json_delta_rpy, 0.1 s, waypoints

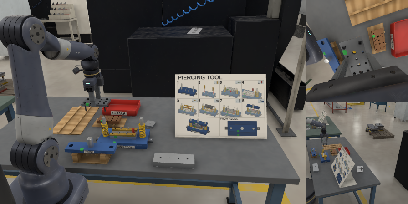R 446 -60 195, 0 0 -100, 100 2 0, 60. Base. Camera -494 -471 650, 89 14 -43, 13 -99 -4

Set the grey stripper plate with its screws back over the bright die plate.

{"arm": {"position": {"x": -20.3, "y": -73.4, "z": 10.0}, "rotation": {"roll": -0.1, "pitch": -0.1, "yaw": -0.5}, "grip": 0.45}, "base": {"forward": 0.0, "left": -0.1, "turn_left": 0.0}}
